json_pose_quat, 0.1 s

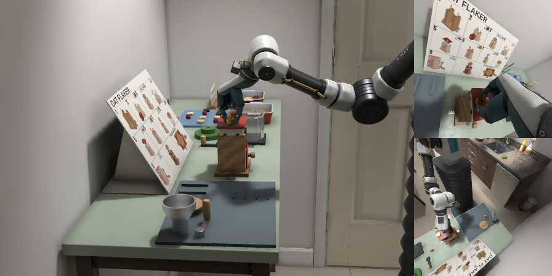R 496 -466 172, 0 1 -100, 69 -72 -1, 9, tips 15 30 124, 15 63 125, 7 45 63, -10 43 56, -22 41 51. Base. Camera 727 987 609, -10 -94 -32, -99 12 -4
{"arm": {"position": [0.496, -0.466, 0.172], "rotation": [0.005, -0.929, -0.371, -0.002], "gripper": 0.009, "thumb": [0.015, 0.030, 0.124], "index": [0.015, 0.063, 0.125], "middle": [0.007, 0.045, 0.063], "ring": [-0.010, 0.043, 0.056], "little": [-0.022, 0.041, 0.051]}, "base": [0.000, 0.000, 0.000]}

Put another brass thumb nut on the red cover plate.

{"arm": {"position": [0.495, -0.466, 0.172], "rotation": [0.003, -0.992, -0.123, 0.002], "gripper": 0.000, "thumb": [0.016, 0.046, 0.119], "index": [0.017, 0.046, 0.120], "ring": [-0.011, 0.042, 0.056], "little": [-0.021, 0.041, 0.052]}}
